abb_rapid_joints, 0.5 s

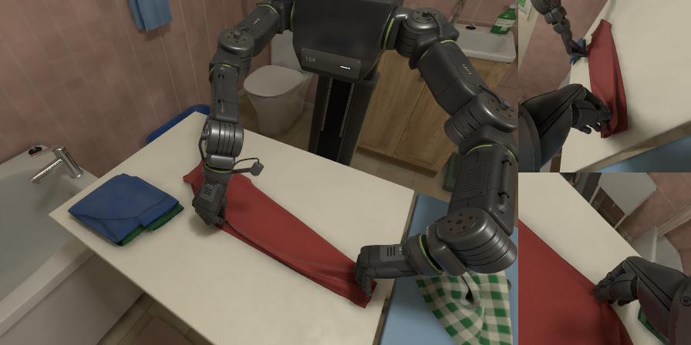R joints 86 -3 -106 36 82 -56 44, 683 6 23, -17 0 -98, 98 5 -17, 0, tips 12 34 106, 20 43 106, 2 41 107, -11 39 103, -23 40 92. L joints 69 43 -63 48 105 -73 -86, 634 337 29, 17 4 -98, -22 98 1, 0, tips 11 -48 102, 19 -40 105, 2 -38 105, -11 -38 102, -24 -40 92. Torso joints 640. Base. Camera 923 292 540, -57 -41 -71, -57 82 -2
T_ROB_R: MoveAbsJ [86.4,-2.9,-106.3,36.4,82.4,-56.3,43.5], vmax, fine, tool0;
T_ROB_R: g_MoveTo 0.0;
T_ROB_R: Set_thumb [12.0,33.8,105.9];
T_ROB_R: Set_index [20.0,42.9,105.7];
T_ROB_R: Set_middle [2.1,40.8,107.0];
T_ROB_R: Set_ring [-10.8,38.7,102.6];
T_ROB_R: Set_little [-23.0,39.9,91.8];
T_ROB_L: MoveAbsJ [68.7,43.3,-62.6,47.6,105.4,-72.7,-85.8], vmax, fine, tool0;
T_ROB_L: g_MoveTo 0.0;
T_ROB_L: Set_thumb [11.3,-48.3,101.6];
T_ROB_L: Set_index [19.5,-39.6,104.7];
T_ROB_L: Set_middle [2.5,-38.3,104.7];
T_ROB_L: Set_ring [-10.8,-38.3,101.8];
T_ROB_L: Set_little [-23.6,-39.8,91.9];
Set_torso [640.0];
Set_base [0.0,0.0,0.0];

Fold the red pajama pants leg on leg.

T_ROB_R: MoveAbsJ [86.3,-2.9,-106.3,36.2,82.4,-56.3,43.4], vmax, fine, tool0;
T_ROB_R: Set_thumb [14.3,54.9,98.1];
T_ROB_R: Set_index [17.0,32.1,101.9];
T_ROB_R: Set_middle [3.5,34.7,103.9];
T_ROB_R: Set_ring [-10.8,38.6,102.6];
T_ROB_R: Set_little [-23.6,40.1,91.7];
T_ROB_L: MoveAbsJ [65.1,50.4,-61.5,59.5,105.8,-70.9,-81.4], vmax, fine, tool0;
T_ROB_L: Set_thumb [15.5,-63.9,93.1];
T_ROB_L: Set_index [15.7,-28.2,99.4];
T_ROB_L: Set_middle [3.8,-33.3,101.8];
T_ROB_L: Set_ring [-10.7,-38.1,101.8];
T_ROB_L: Set_little [-23.5,-40.5,91.8];
Set_base [0.0,-0.1,0.0];
